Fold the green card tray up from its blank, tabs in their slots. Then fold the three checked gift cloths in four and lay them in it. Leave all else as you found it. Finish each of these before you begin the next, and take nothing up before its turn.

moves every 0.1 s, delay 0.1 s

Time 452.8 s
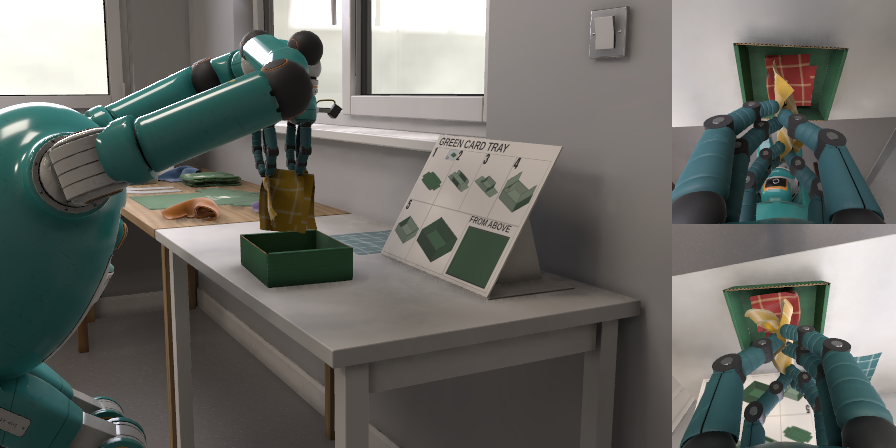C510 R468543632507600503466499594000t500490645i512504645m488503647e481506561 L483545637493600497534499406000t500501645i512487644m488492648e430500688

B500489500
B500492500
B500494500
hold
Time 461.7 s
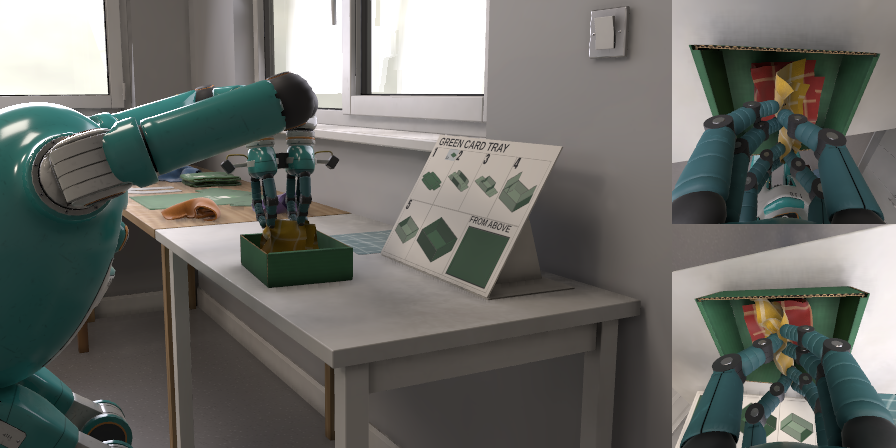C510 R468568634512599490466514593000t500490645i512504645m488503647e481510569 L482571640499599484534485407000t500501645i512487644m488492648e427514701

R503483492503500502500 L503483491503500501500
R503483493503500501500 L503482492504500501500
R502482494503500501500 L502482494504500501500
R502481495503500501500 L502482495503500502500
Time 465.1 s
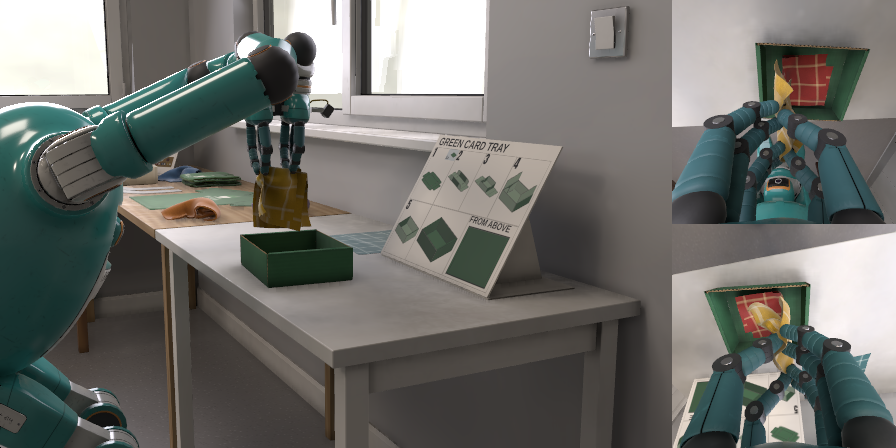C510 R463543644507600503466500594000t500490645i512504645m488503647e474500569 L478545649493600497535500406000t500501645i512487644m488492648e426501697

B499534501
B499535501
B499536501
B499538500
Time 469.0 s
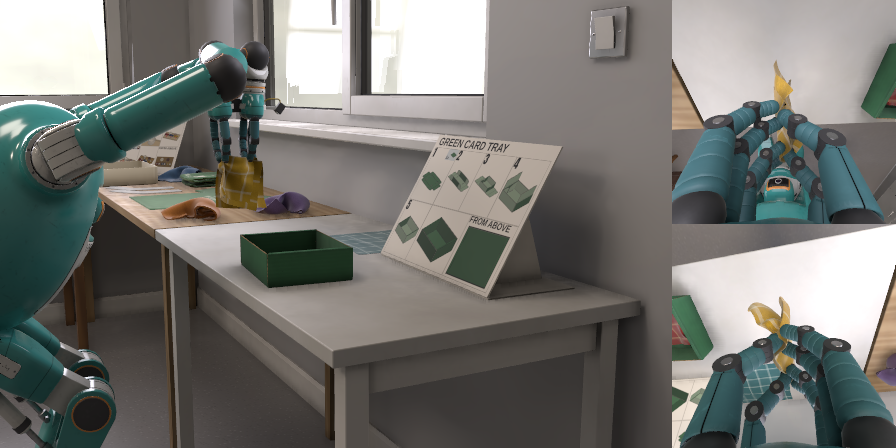C510 R434543712507600503465500594000t500490645i512504645m488503647e445500639 L448545717493600497535499406000t500501645i512487644m488492648e396501767

Lt500526500i500486502m500480498
Lt500527501i500488502m500477499
Lt500516500m500485500
Lt500506500
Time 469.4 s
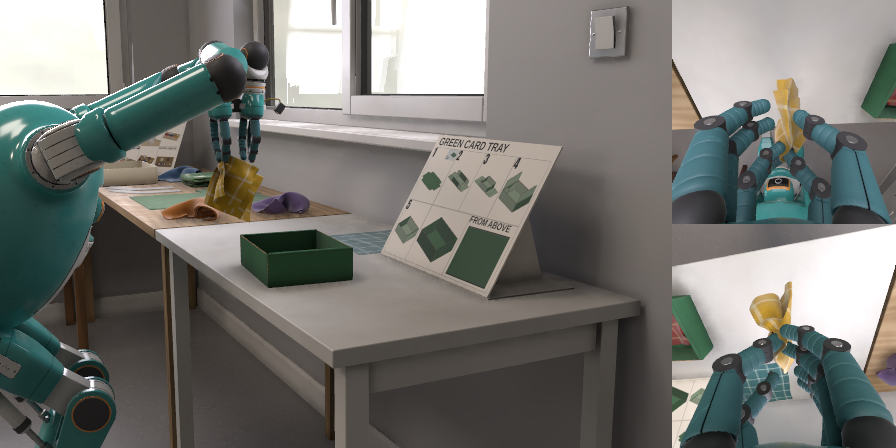C510 R434543712507600503465500594000t500491645i512504645m488503647e445500639 L448545717493600497535499406029t500523645i512475646m488478647e396501767

hold
hold
hold
L501500500
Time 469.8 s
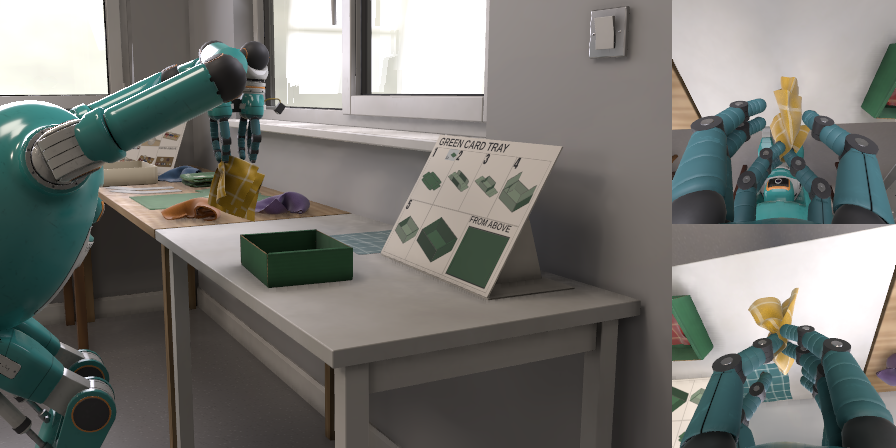C510 R434543712507600503465500594000t500491645i512504645m488503647e445500639 L448545717493600497535499406040t500529645i512473647m488472647e396501767

L504500502500500501500
L507501503499500502500
L510502504499500503500
L512502505499499504500
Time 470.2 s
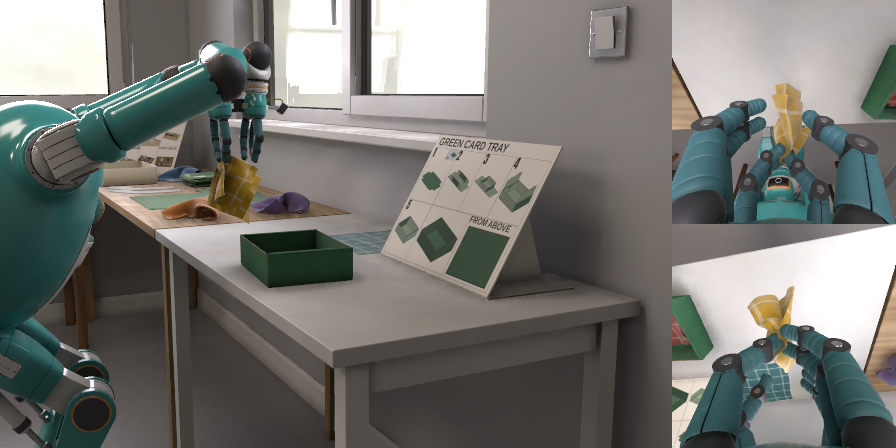C510 R434543712507600503465500594000t500491645i512504645m488503647e445500639 L450546718492600496535499407040t500529645i512473647m488472647e397501766

L512503505499499505500
L512504505498500505500
L512505505498500505500
L511506505498500505500
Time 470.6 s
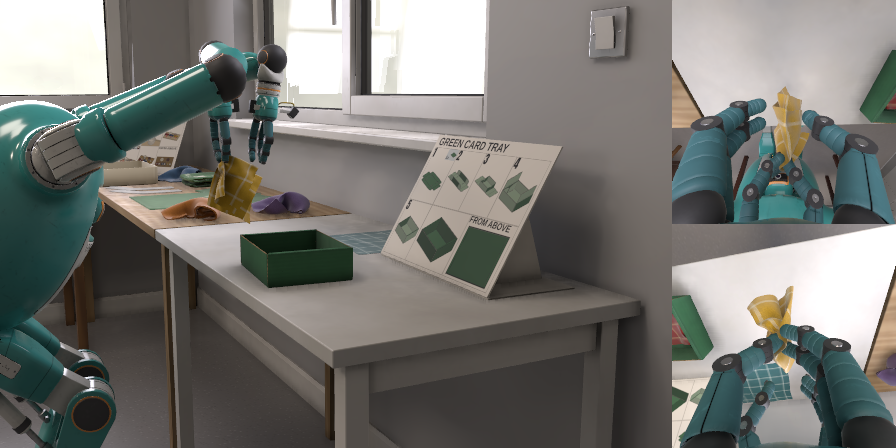C510 R434543712507600503465500594000t500491645i512504645m488503647e445500639 L455547720485599494536500407040t500529645i512473647m488472647e400504760

L509507505498500505500
L507509505498500505500
L505511505498500506500
L504513505498500506500
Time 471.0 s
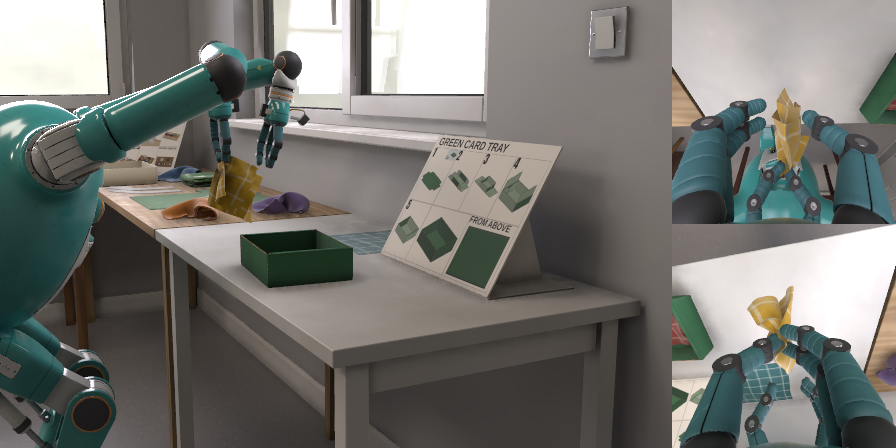C510 R434543712507600503465500594000t500491645i512504645m488503647e445500639 L459550722477597491536500407040t500529645i512473647m488472647e404508754

L504513504498500506500
L503514504498500505500
L502515503498500505500
L501514503498500505500
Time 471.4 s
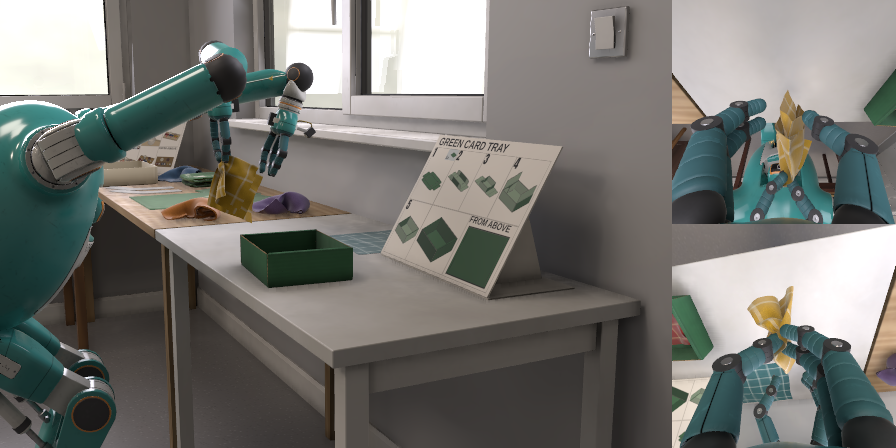C510 R434543712507600503465500594000t500491645i512504645m488503647e445500639 L460555724469594487537500407040t500529645i512473647m488472647e407513748

L499513501499500504500
L498513500499500503500
L497513500499500503500
L496513500499500503500
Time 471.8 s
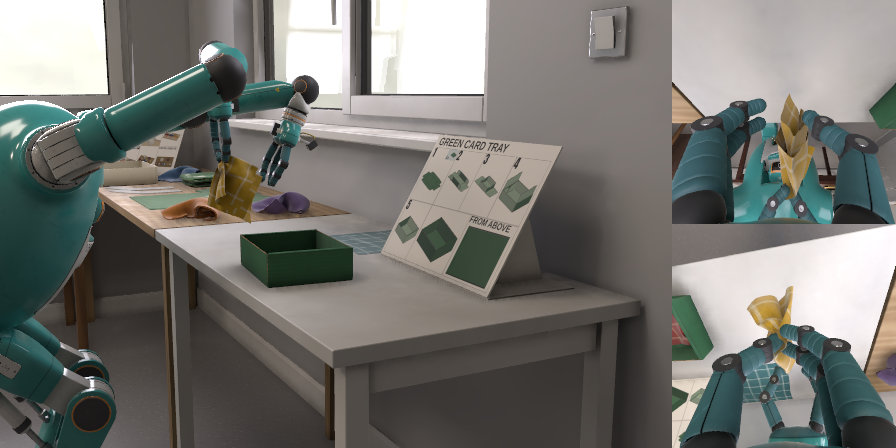C510 R434543712507600503465500594000t500491645i512504645m488503647e445500639 L460561725463592485537500407040t500529645i512473647m488472647e408518746

L496511499499500502500
L497508499499500502500
L498505500
hold
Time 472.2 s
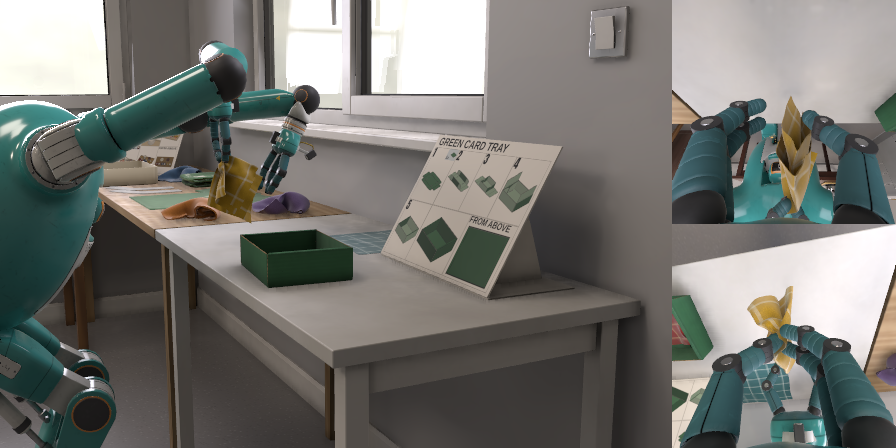C510 R434543712507600503465500594000t500491645i512504645m488503647e445500639 L458566724459590484537500407040t500529645i512473647m488472647e409521747

hold
hold
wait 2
L500500500499498501500t500499500i500502500m500502500
L500500500499496502500t500495500i500505500m500505500
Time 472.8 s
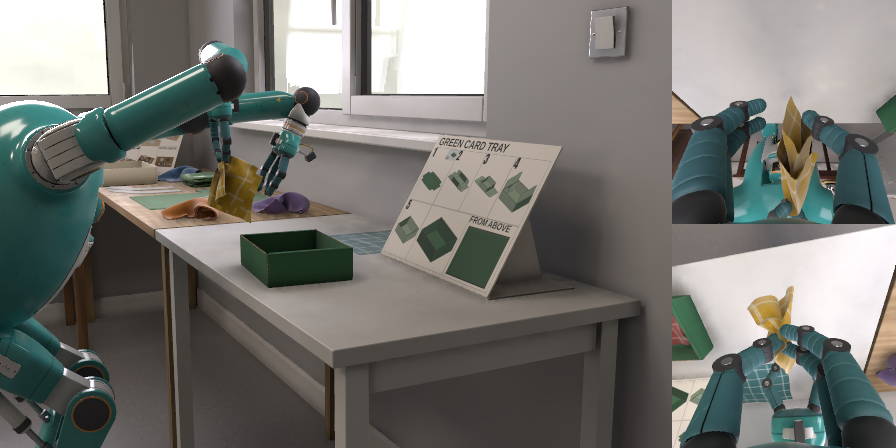C510 R434543712507600503465500594000t500491645i512504645m488503647e445500639 L458566724459590484537500407040t500529645i512473647m488472647e409521748

L500501500498494503500
L500501500497493503500t500495500m500505500
L499501501497493503500i500503499m500502499
L498502501497492504500t500494499i500506499m500505499
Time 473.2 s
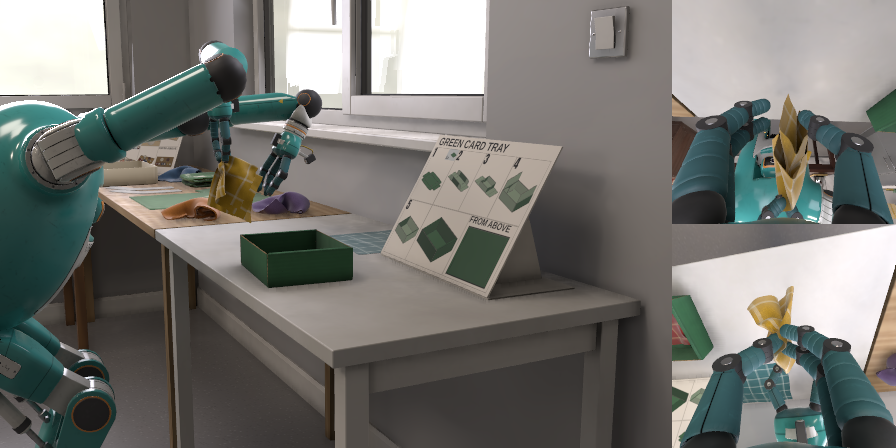C510 R434543712507600503465500594000t500491645i512504645m488503647e445500639 L458567724457587477545498411030t500524645i512477647m488477647e409522747

L498503500497491504500t500499500i500501500m500501500
L498503500497491504500i500499500
L497504500496491505500
L496504499496491505500e499502512
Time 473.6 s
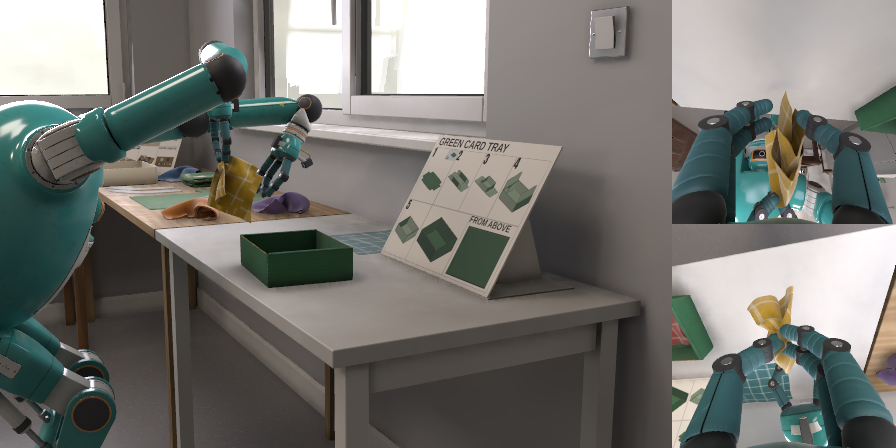C510 R434543712507600503465500594000t500491645i512504645m488503647e445500639 L457568724455583467556498417026t500522645i512479646m488479646e409524750

L496505499496491505500
L495505499496490505500
L495506499496490505500
L495506499496490504500
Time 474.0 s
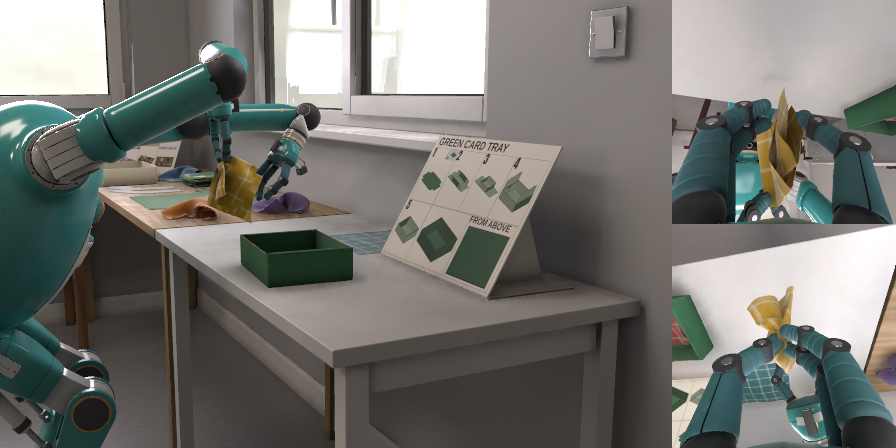C510 R434543712507600503465500594000t500491645i512504645m488503647e445500639 L455570723455577456568498427027t500522645i512478646m488479646e407526757

L494507498497491504500
L493508499497491504500
L494508498496492504500
L494508498497493504500
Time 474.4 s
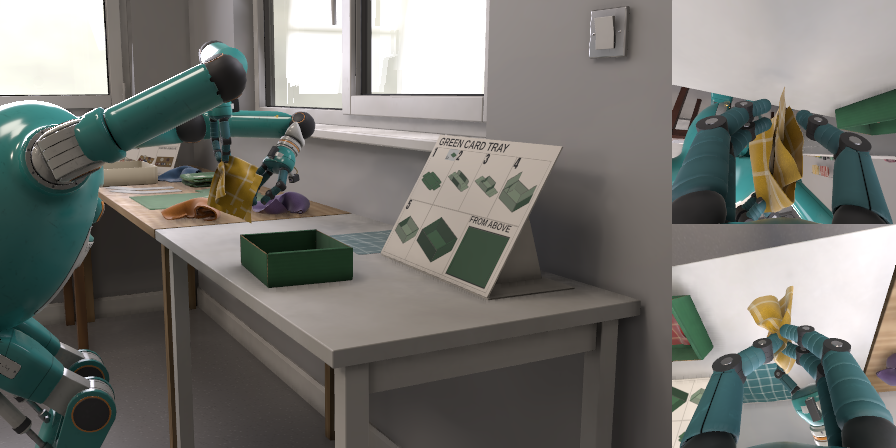C510 R434543712507600503465500594000t500491645i512504645m488503647e445500639 L452573722457572446577499437027t500522645i512478646m488479646e404528766

L492510493498496502500
L491512490
L491513488
L492513489
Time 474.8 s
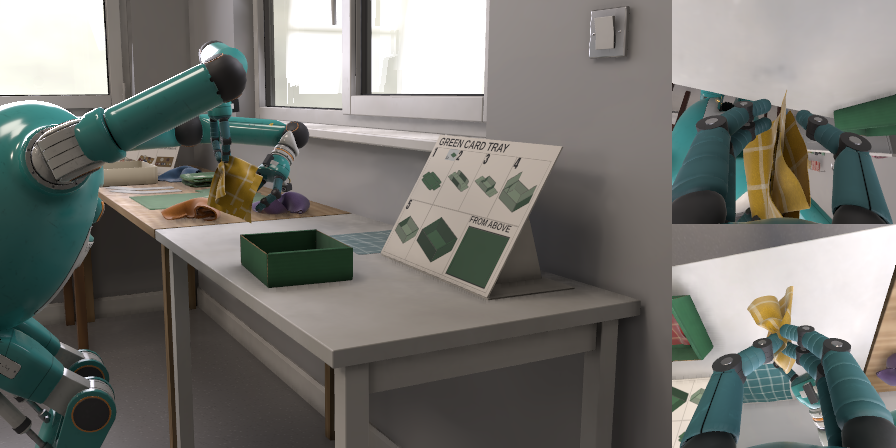C510 R434543712507600503465500594000t500491645i512504645m488503647e445500639 L449577719458570442580500441027t500522645i512478646m488479646e402531772

L495508493
hold
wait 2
Lt500496500i500504500m500505500
hold
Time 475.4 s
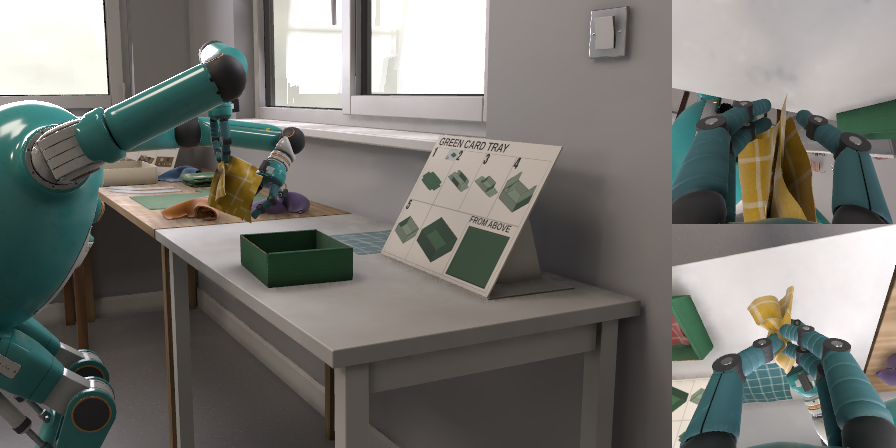C510 R434543712507600503465500594000t500491645i512504645m488503647e445500639 L447580717458570442580500441027t500522645i512478646m488479646e401532774

Lt500496500i500504500
Lt500496500i500504500m500505500
Lt500496500i500504500m500505500
Lt500496500i500504500
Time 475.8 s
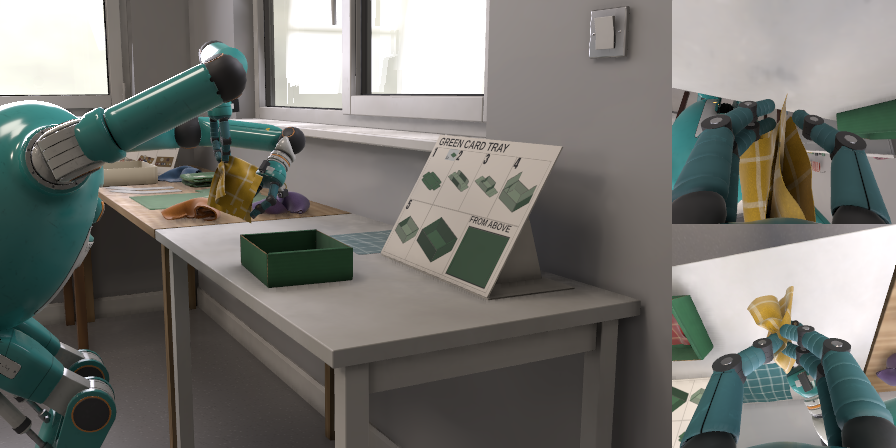C510 R434543712507600503465500594000t500491645i512504645m488503647e445500639 L447580717458570442580500441017t500517645i512483646m488484646e401532774

Lt500496500i500504500m500505500
Lt500496500i500504500m500505500
Lt500496500i500504500m500505500
Lt500496500i500504500m500505500
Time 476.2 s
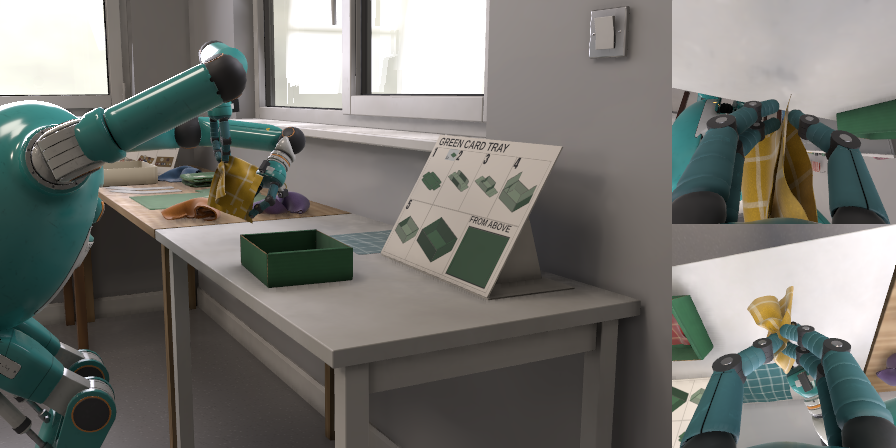C510 R434543712507600503465500594000t500491645i512504645m488503647e445500639 L447580717458570442580500441007t500513645i512487646m488490647e401532774

Lt500496500i500505500m500505500
Lt500496500m500505500
Lt500496500i500505500m500505500
Lt500496500i500505500m500505500
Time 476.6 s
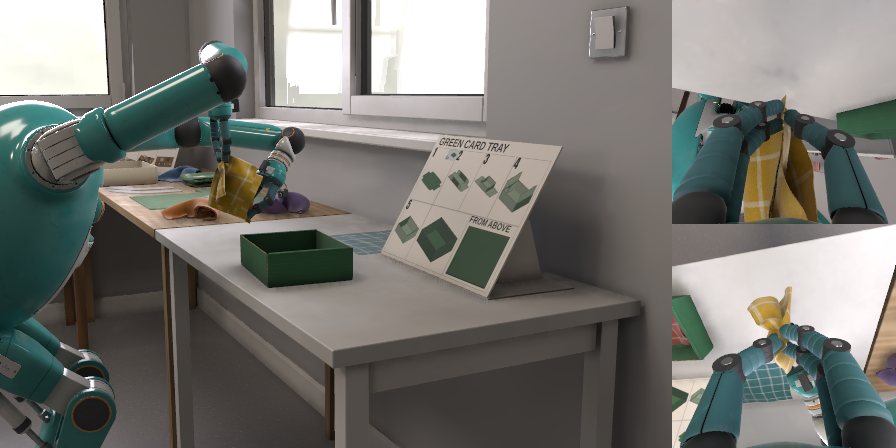C510 R434543712507600503465500594000t500491645i512504645m488503647e445500639 L447580717458570442580500441000t500508645i512492647m488495647e401532774

Lt500495500i500505500
Lt500494500i500506500m500505499
Lt500497499i500502499m500504498
Lt500493496i500506497m500509496
Lt500488494i500509496m500512495
